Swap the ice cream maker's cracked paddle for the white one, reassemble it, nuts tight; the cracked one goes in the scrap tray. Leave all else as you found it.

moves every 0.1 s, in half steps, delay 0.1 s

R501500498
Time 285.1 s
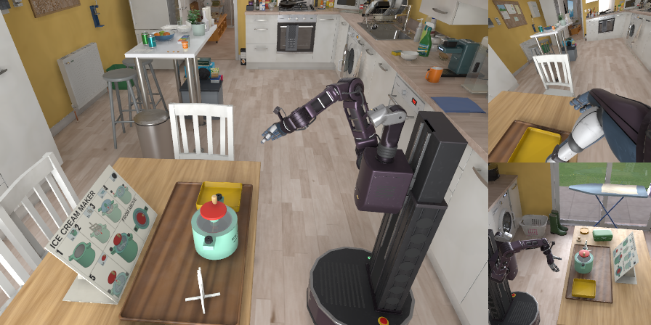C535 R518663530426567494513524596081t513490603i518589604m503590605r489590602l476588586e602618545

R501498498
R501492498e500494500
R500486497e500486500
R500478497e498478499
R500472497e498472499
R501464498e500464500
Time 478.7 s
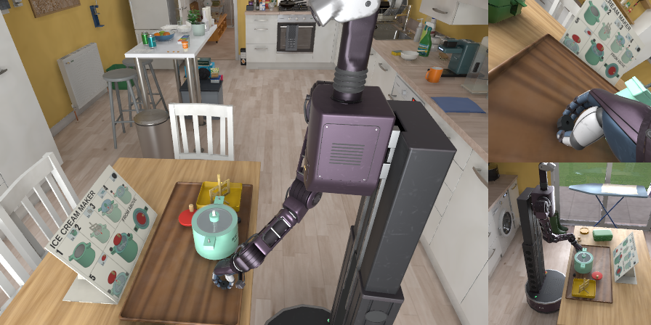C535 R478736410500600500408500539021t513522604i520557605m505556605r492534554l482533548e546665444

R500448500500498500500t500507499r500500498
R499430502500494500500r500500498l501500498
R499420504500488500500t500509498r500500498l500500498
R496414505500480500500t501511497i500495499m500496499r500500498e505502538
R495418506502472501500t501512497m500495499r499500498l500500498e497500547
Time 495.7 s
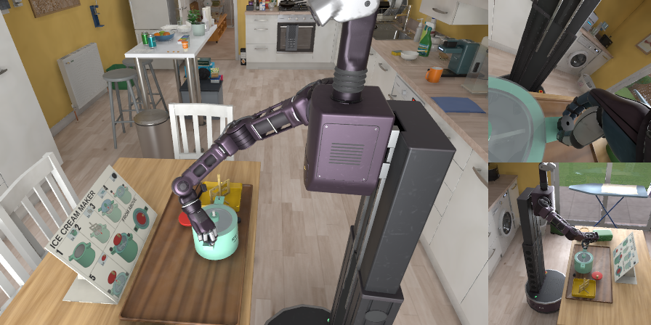C535 R466702431500600500568501427022t513522605i520556606m506557606r492533556l482532550e496629478

R501500498500546500500t501515496i498490497l501500498
R501500498500578500500t502515496i498489497m500491497r500500498l501500498
R500500500500604500500m500492497r500500498
R500500500499612502500i499490497r500500498l500500498
R501500498499608502500r500500498l500500498e562514560
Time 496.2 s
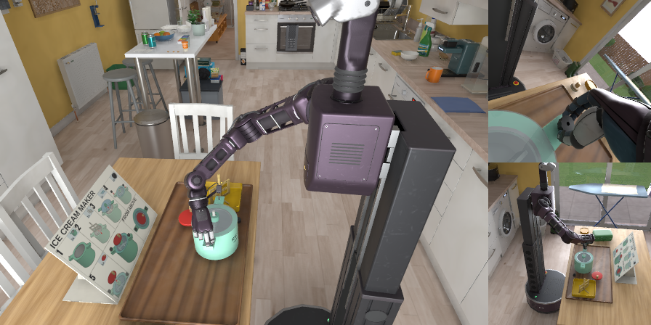C535 R466702431500600501516501401020t512523605i520555606m505556605r492534552l483533547e503629489

R503500497499604502500e577544539
R503500497499604502500r500500498l500500498e596572516
R501500498500608500500
R501500498502616501500
R501500498500622503500r499501499l500501499
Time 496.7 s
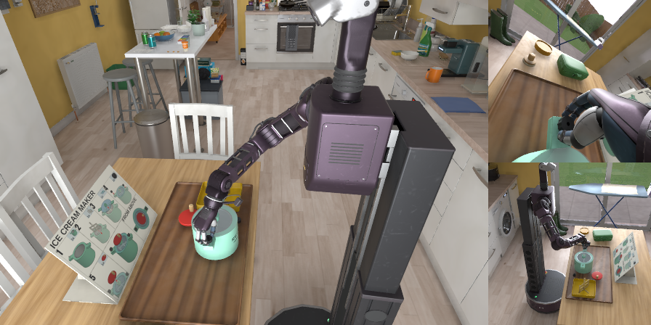C535 R466702431501600500432501426020t512523605i521554606m505556605r492533549l482533544e522640497

R501500498500626503500
R500500500502618501500
R501500498502602501500
R501500498503586503500t503516495r500501499l500501499
R500498497502578501500e549546358
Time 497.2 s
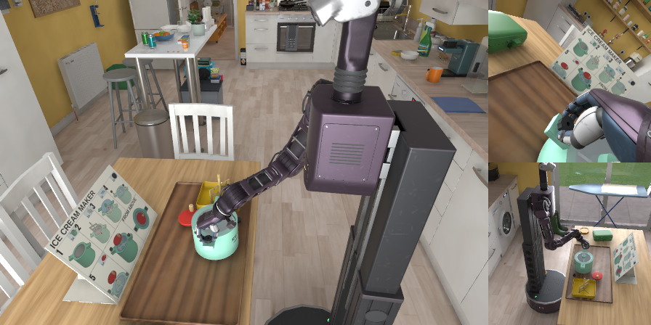C535 R466702431500600499401500513020t512523605i521554606m505556605r491534548l482534544e538659478

R500498497502572501500e564540321
R504500498501562498500e552520329
R504500498504538498500
hold
R503500500t505516495r500501499
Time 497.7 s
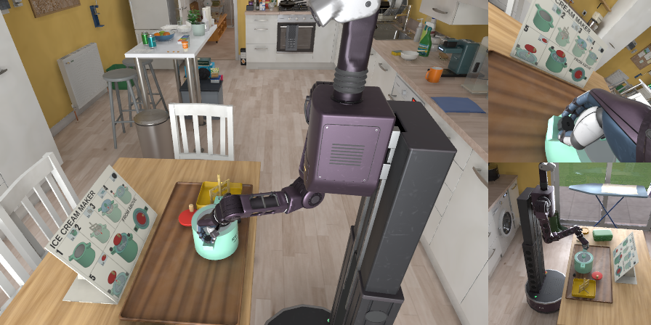C535 R465702431499600500418499557020t511523604i521554606m505556605r492535548l482535543e548665445

Rt505514497i498492498m500493498
Rt504512497i498493498m500495498
Rt502511497
Rt501508498i499494499m500496499
Rt500502500i500498500m500499500
R501500498500496500500t500499500i500501500m500501500
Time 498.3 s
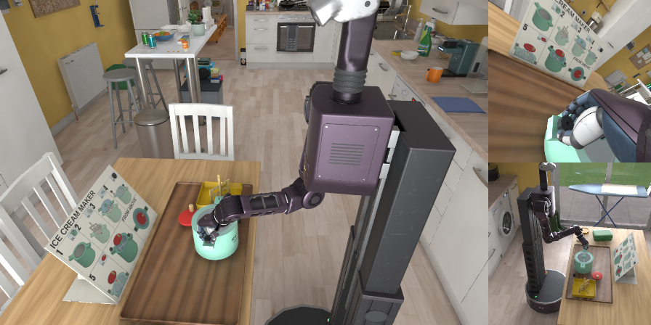C535 R466702431500600501418499557021t514522605i521555606m505556606r492536547l482535543e548665444

R501500498500476500500t500497500i500503500m500503500
R501500498500448500500t500495499i500506499m500505499
R500500500500416500500t500493500i499509499m500507500r500500501l501498502e498496611
R500500500500392500500t499496500i499506499m500504500r500498505l500498504
R499500502501378498500i499502500r500499504
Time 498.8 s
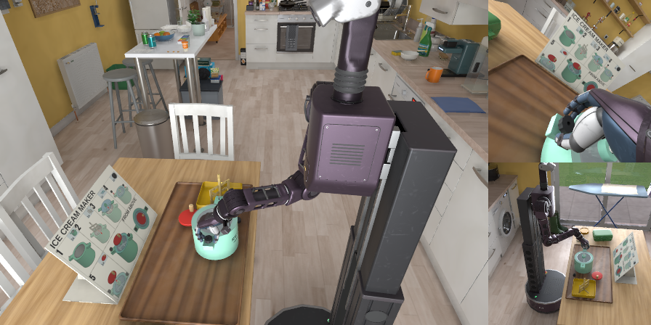C535 R466702431499600501402499519034t513516604i520563605m505563605r492536548l482534544e549665455

R500500500498376499500r500499506
R500500500498376499500l500501503
R500498500498376499500r500499504
R499498502500376497500r500500502
R496498502498378496500l500500501
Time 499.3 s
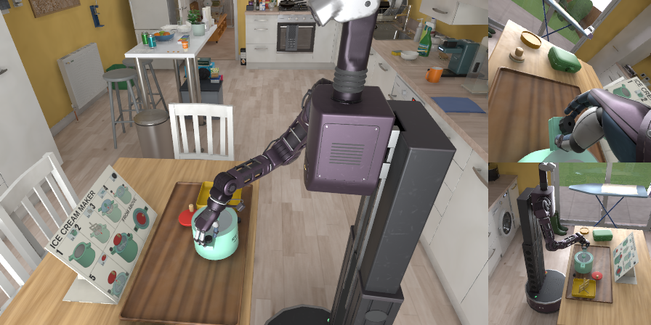C535 R466703431499600502436501423036t513515604i520563606m505563606r492534555l482534549e535653487

R496498502497378497500l501499501e410454492
R497496497497376497500
R500496494498376499500e405462449
R501496493498380499500e395442445
R500496497498402499500e408438448
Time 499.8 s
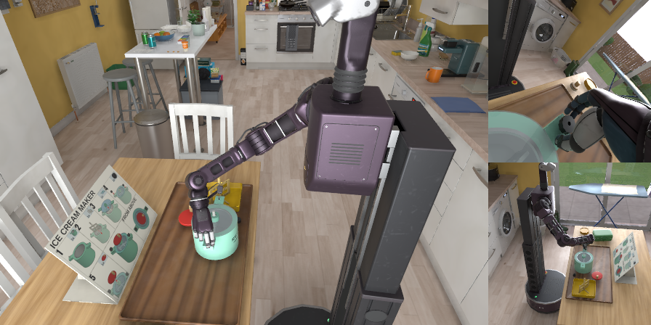C535 R466703431499600501534501406036t513515604i520563606m505563606r492534556l482533550e511641486

R497496500501428498500e434448455
R500496500501460498500
hold
hold
R501498498
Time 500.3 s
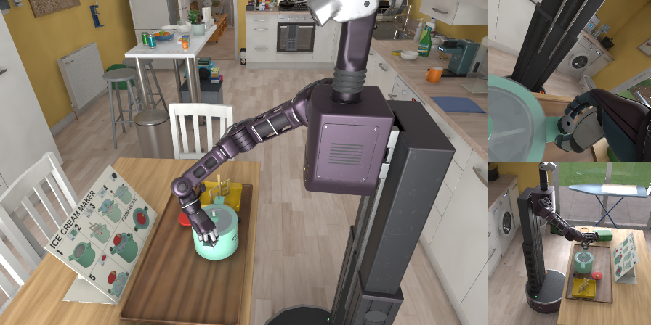C535 R466703431500600500571500429036t513515604i520563606m505563606r492534556l482533550e497631477

Rt500501500i500498500m500498500
Rt500505500i500494500m500495500
Rm500495500e497492503
R501498498500502503500t500505500i500494500m501494500
Rt500504500i500494500m501494500
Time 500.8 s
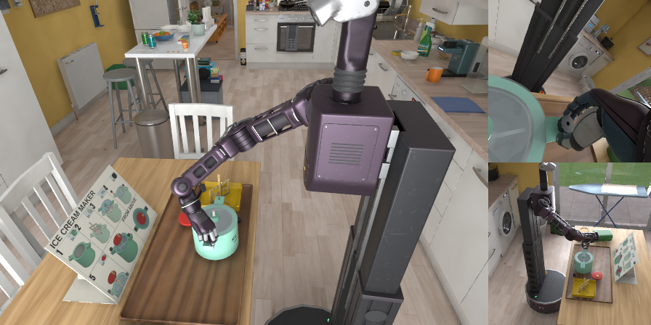C535 R466702431500600500570500429026t513519604i520558606m505559606r492534556l482533550e497631477

R501500498500502500500t500504500i500499500m500494500
Rt500502500m500500499
R500500500500502500500t500505499i499495499m500496498r500500499
Rt501511497i499491498m500493497r500500497l500500498
R501500498500514500500t501515496i499489497m499491497
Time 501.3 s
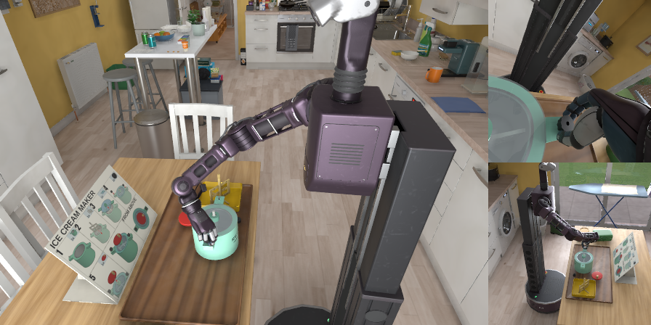C535 R466702431499600500569501428022t513522605i520556606m506557606r492534555l482533550e497631478

R501500498500534500500
R500500500500566500500r500500498l501500498e533502554
R500500500500596500500t503514496r500500498
R502500501500614500500r500500498l501500498
R503500500499616502500
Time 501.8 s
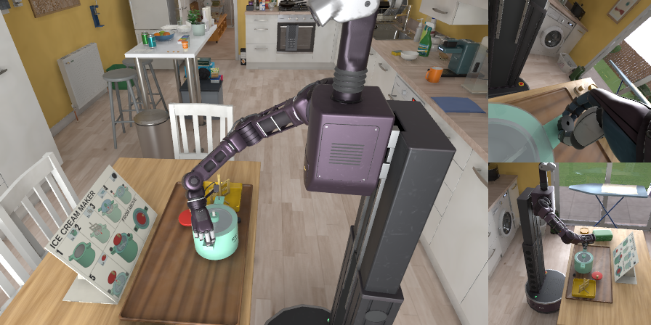C535 R466703431500600501525501403020t511523604i521555606m505555605r492534551l483533546e503631487

R503500497499614502500t503513496r500500498l500500498e575528550
R504500495497610500500e600566518
R503500497499612502500e610588491
R501500498500620503500t504514496r500501498l500501499
R501500498500622503500
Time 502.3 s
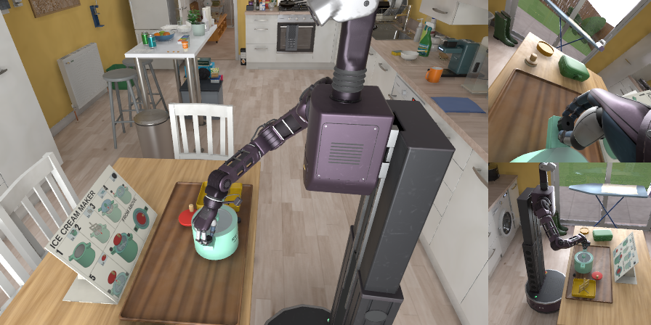C535 R466703431500600500434500425020t511523604i520555606m505555605r492534549l483533544e523642496

R501500498500624503500
R501500498502624501500
R501500498502620501500r499501499l500501499
R500498497500612503500e539548358
R500498497500594503500e545536331
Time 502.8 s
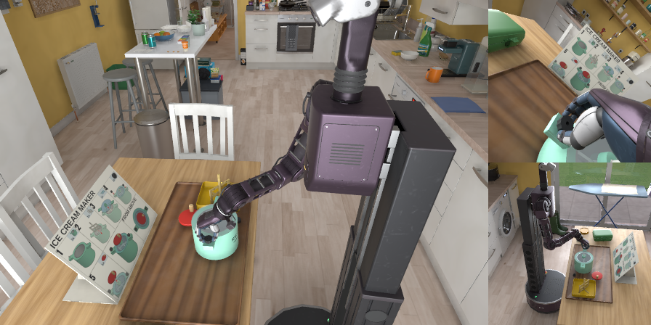C535 R466703431499600500402500518020t513522604i520555606m505554605r492535548l482534543e541661474

R501498498500574500500e544520330
R503500497501544498500m501495498r500501500
R503500497504520498500
hold
Re503498490
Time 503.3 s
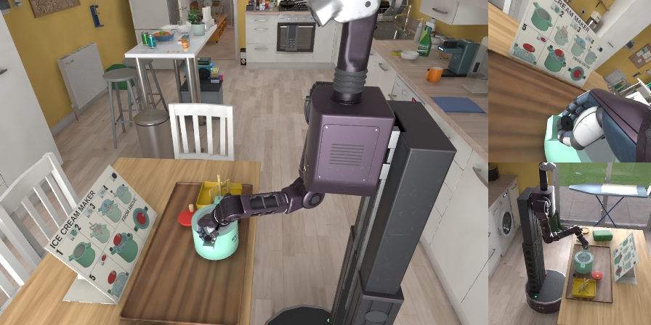C535 R466702431499600500419499558020t512522604i521555606m506554605r491536547l482535543e548665445

R501500498500500500500
hold
hold
Rt502508498i499495499m500497499
R501500498500494500500t500501500i500499500m500499500
R503500497500476500500t500498500i500502500m500502500
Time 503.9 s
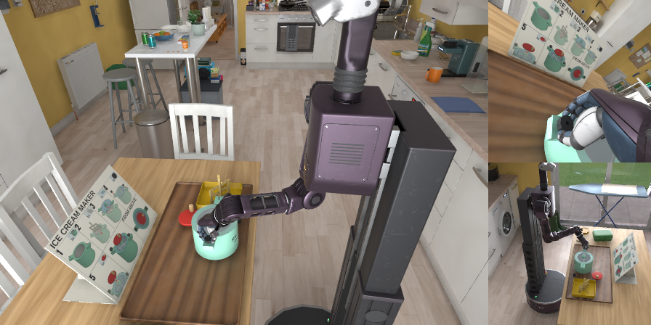C535 R466703431499600500419499558020t513522604i521555606m506555605r491536547l482535543e548665444

R501500498500452500500t500496500i500504500m500504500e504502564
R500500497500418500500t500493500i499508500m500508500r500500501l500500501e495496611
R498500499500394500500t500495500i499507499m500508499l500499503
R500498500500380500500i499504499r500498505l501498505
R500498500500378500500m500501500r500499503l500499504
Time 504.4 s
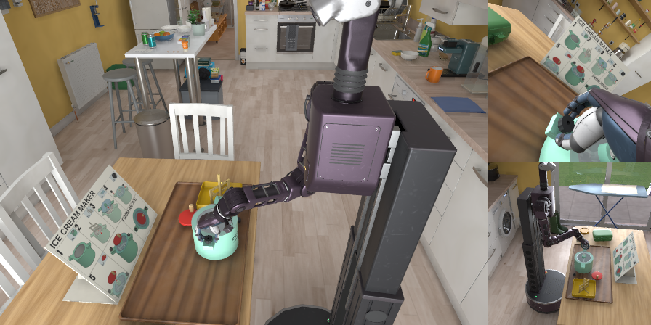C535 R466703431499600501401499511034t513516604i520563606m506563605r492536548l482535544e548664463

R498498499500376500500i500499500r500497504
R497500500498378499500r500499503l500500502
R499498502498378499500
R497498503500380497500
R496496502500378497500r500500501l500500501e407454495
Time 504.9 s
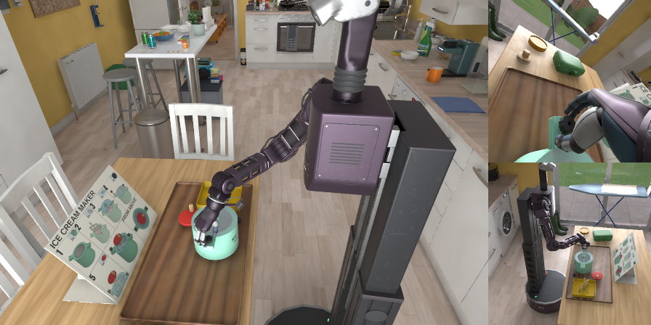C535 R466703431499600501442501418036t513515604i520563605m506564605r492533554l482533549e530649491

R497496497498376499500r500500501
R498496493497376497500e405464449
R500496494498380499500e393442444
R498496496498400499500e405436449
R498496499500424500500e429448454
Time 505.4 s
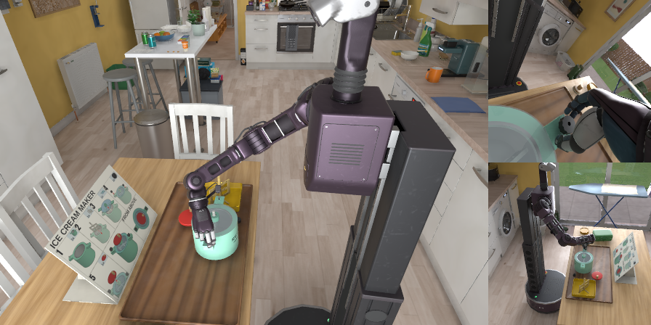C535 R466703431499600500541500409036t513515604i520563605m506564605r492533555l482533550e507638484

R498496499501458498500
hold
hold
hold
Rt500505500i500495500m500495500e496494502
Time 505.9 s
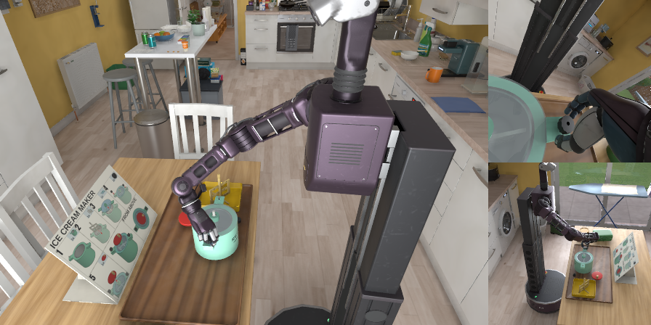C535 R466702431500600500570500429036t513515604i520563605m506564605r492533555l482533550e498631478

hold
R500498497502502501500i500495500m500495500
R500498497t500504500i500495500m500495500
Ri500496500m500495500
R501500498500502500500t500503500i500501500m500497500
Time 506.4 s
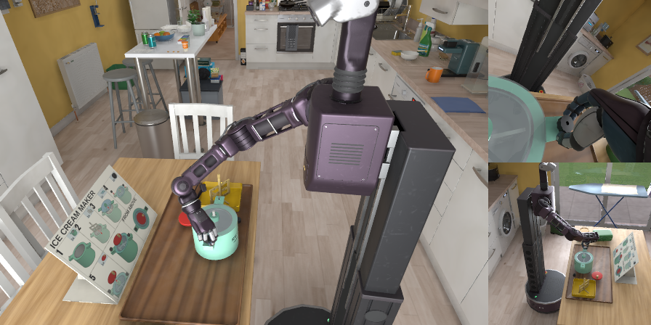C535 R465702431499600500569501428025t513520604i520557605m506558605r492533555l482533550e497630478

Rt500501500i500498500
R500500500500506500500t500507498i499495499m499496498r500500499l501500499
R500500500500522500500t501512497i499493498m499493497r500500498l501500498
R501500498500546500500t501510498i499495499m500494498r500500497e520500538
R500500497500578503500t501510498i499494499m500494498l501500498
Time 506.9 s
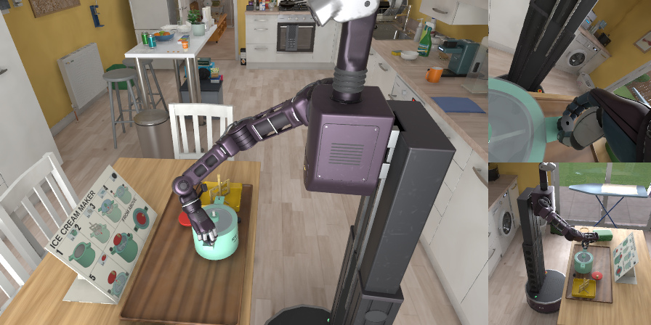C535 R465702431500600500565501424021t512522604i520556605m505556605r492533554l482533549e498631479

R498500499500604503500t501511497i499494498m500493497r500500498l500500498
R500500500499614502500t501513496i499493498m499492497r500500498
R501500498497610500500r500500498l500500498
R501500496497606500500r500500498e576536538
R501500496497608500500t501512497r500500498l500501498e600574511
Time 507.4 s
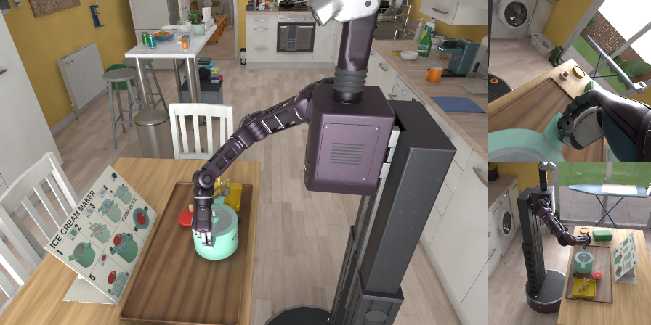C535 R466702431499600501489501401020t513523604i520556605m505556605r492533551l482533546e510631495

R500500497499610502500
R500500497500616503500e600590459
R498500499500622503500r500501499l500501499
R498500499500626503500
R498500499502626501500
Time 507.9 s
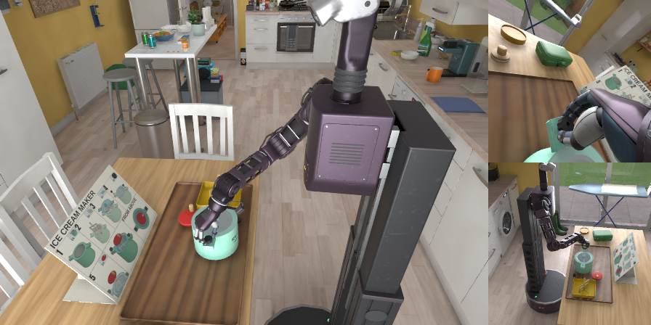C535 R466702431500600500412500453020t512522604i520555605m505555605r492533548l482534544e533651490

R498500499502626501500
R497498497502614501500t502514496m500494498r500501499l500500499e546548330
R498498499502592501500e551532313
R503500500501562498500e539512348
R503500500503530500500
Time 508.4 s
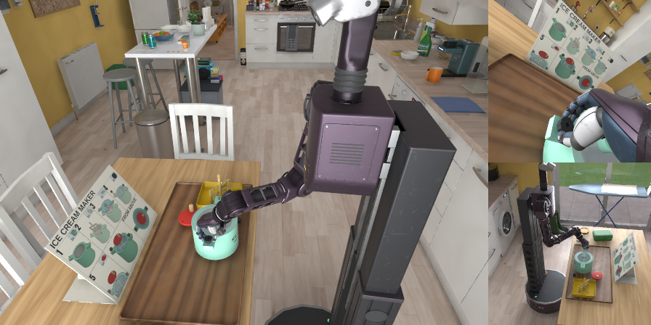C535 R465702431499600499412499547021t511521604i520554605m505555605r492535547l482535543e546665454

R501500498503510500500i499495499r499501500
hold
Rt502509498i499497499m500496498
Rt502507498m500497499
Rt500503500i500499500m500499500
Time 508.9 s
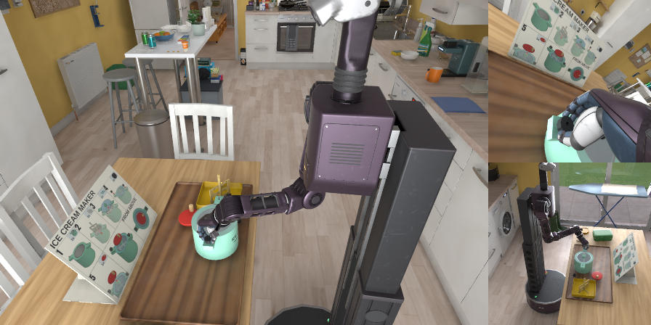C535 R466702431499600500419499558021t512522604i520555605m505555605r491536547l481535542e548665444

R500500500500496500500t500499500i500501500m500501500
R500500500500478500500t500497500i500503500m500503500
R500500500501454498500t500496500i500505500m500505500
R500500500501422498500t500494500i500507500m500506500r500500502l500500501e497498602
R500500500500396500500t500496500i500505500r500499503l501498504
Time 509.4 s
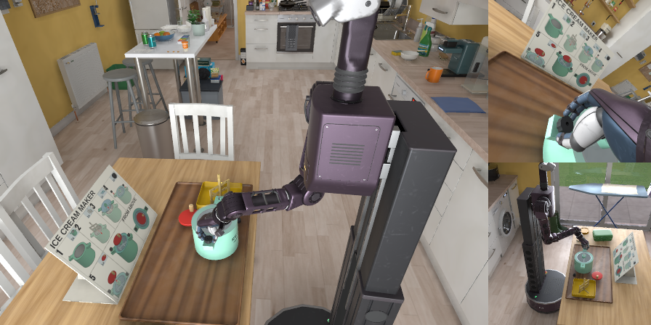C535 R466702431499600501408499540029t512518604i520559605m505560605r491536547l481535542e549665449

R500500500500380500500t500498500r501497504l500499503
R500500497498376499500r500499505l501499505
R500500497498376499500
R500500500498378499500r500501503l501499503
R499498502500378497500r500500502
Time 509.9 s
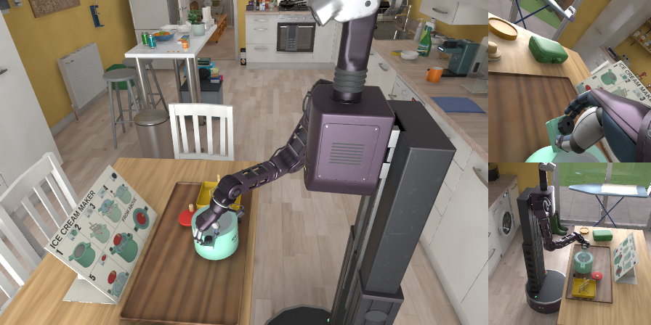C535 R466703431499600501418500443036t512515604i520563605m505563605r491534553l482533548e540657482

R497498503500376497500l500500501
R497496500500378497500l500500501
R498496499498376499500
R500496494497376497500
R501496493497378497500e398450441
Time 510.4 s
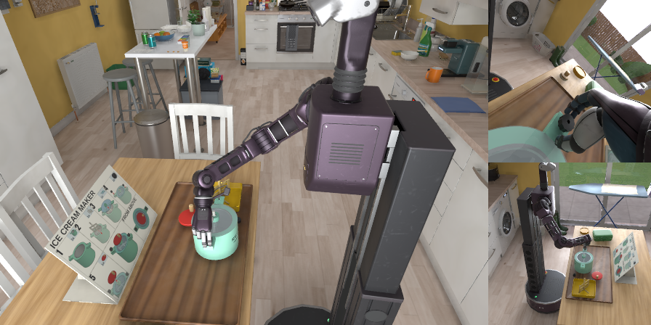C535 R466703432498600501509502400036t512515604i520563605m505563605r492534555l482533550e517642490

R500496494500398497500e405440446
R497496500501422498500e426444454
R500498500501454498500
hold
hold
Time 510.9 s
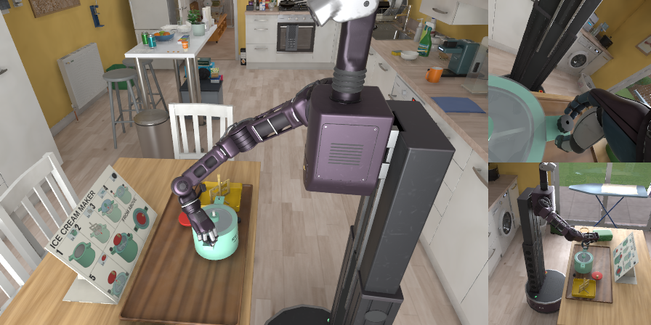C535 R465703431500600500570500429036t512515604i520563605m505563605r492534555l482533550e498631478

hold
hold
Rt500505500i500495500m500495500e496492502
R501500496
R503500497500502500500t500505500i500495500m500495500
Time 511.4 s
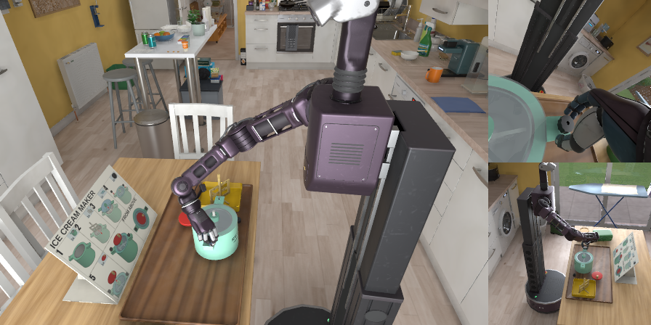C535 R465702431500600500570500429031t512517604i520561605m505561605r492534555l482533550e497631478

Rt500504500i500495500m500495500
Rt500504500i500495500m500495500
R501500498500502500500t500504500i500499500m500500499
Rt501502500i500498500m500498499
R501500498500506500500t501508498i499495499m500495498r500500499l500500499
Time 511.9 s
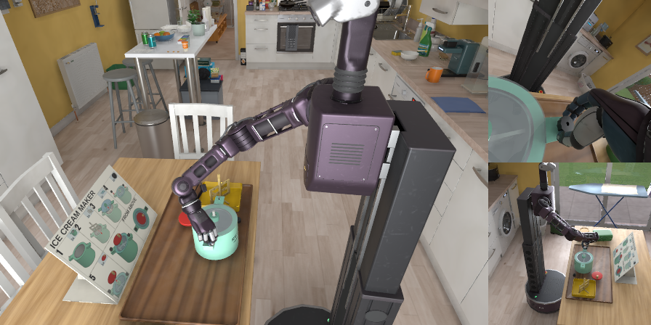C535 R466703431500600500569500427023t512521605i520557606m505557605r492534555l482533550e497631478

R501500498500522500500t501513496i499492497m500492497r500500497l501500498
R501500498500546500500t501514496i499492497m500492497e520500538
R501500498500578503500t502515496i499492498m500491497l501500498
R501500498500604503500r500500498l500500498
R501500498499614502500r500500498l500500498
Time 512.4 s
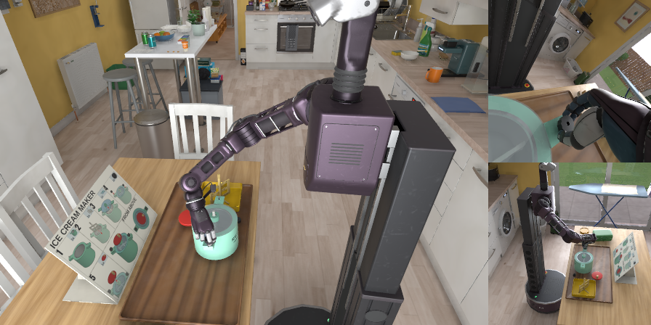C535 R466703431499600501536501407020t512523604i520555605m505556605r492534552l483533548e501631485

R503500500498614499500r500500498l500500498e562510560
R503500497497610500500e578538537
R503500497497608500500r500500498l500501498e599572510
R503500497499610502500
R501500498502618501500e601590454
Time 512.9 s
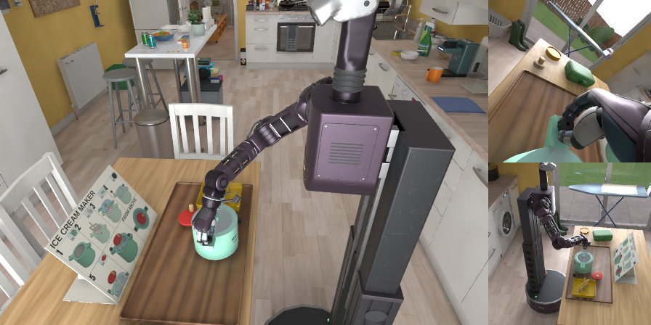C535 R466703431500600500445500417020t512523604i520555605m505556605r492534549l482533545e520638497

R501500498502624501500t504514496r500501498l500501499
R501500498500626503500
R501500498500624503500
R501500498502626501500
R500498497502612501500e544548333
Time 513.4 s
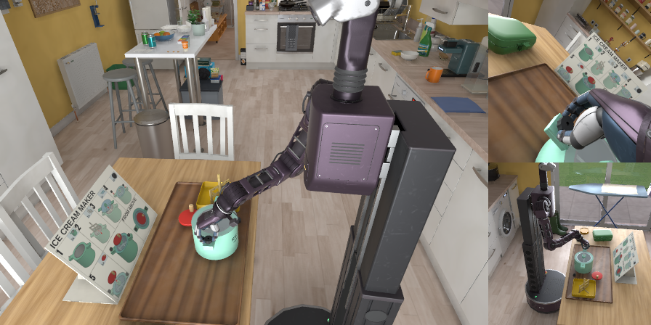C535 R466703431499600499400500506020t513523604i521555606m505556605r492535547l482534543e540659478

R501500496502590501500t502515496r500501499l500501499e547532320
R504500498501558498500e536512358
R504500498501528498500
hold
R503500497503502500500
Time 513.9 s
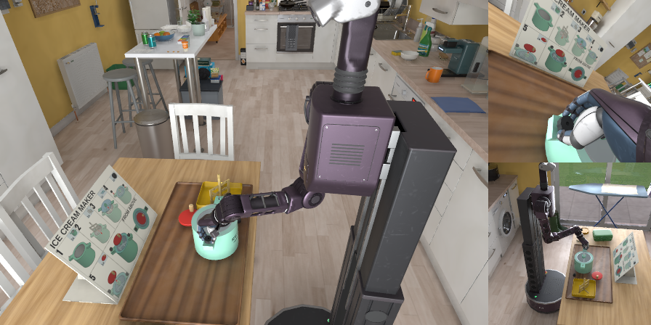C535 R466703431499600499418500558020t513523604i520555606m505556605r492536547l482535542e548665445

hold
hold
R501500498t501511497i499494498m500494498
R501500498500494500500t500504499i500498499m500498499
R501500498500476500500t500499500i500501500m500501500
R501500498500452500500t500497500i500503500m500503500e505502562
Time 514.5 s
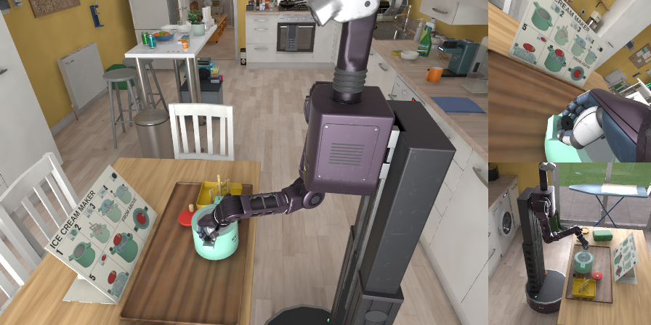C535 R466703431499600500418499557021t513523604i521556605m505556605r492536547l482535542e548665445

R501500498500420500500t500495500i500505500m500505500e497496610
R500500500500394500500t499493500i499507500m500507500r500500501l500499503
R500500500500380500500t499495500i499505500m500504500r500499505l501497503
R500500500500376500500r500499504l500499503
R500500500500374500500r500499506l501498503
